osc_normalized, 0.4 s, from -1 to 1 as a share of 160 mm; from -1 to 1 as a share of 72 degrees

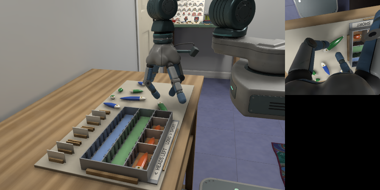R 381 95 70, -4 7 -100, 81 58 0, 32, tips 0 -25 158, 124 0 138, 0 25 158, -124 0 138. Base. Camera 235 796 370, 28 -88 -39, -96 -29 -4

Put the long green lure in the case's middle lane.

[0.010, -0.068, -0.019, 0.006, 0.006, -0.067, 0.60, 0.000, 0.000, 0.000, 0.000, 0.000, 0.000, 0.000, 0.000, 0.000, 0.000, 0.000, 0.000, 0.000, 0.000, 0.000]
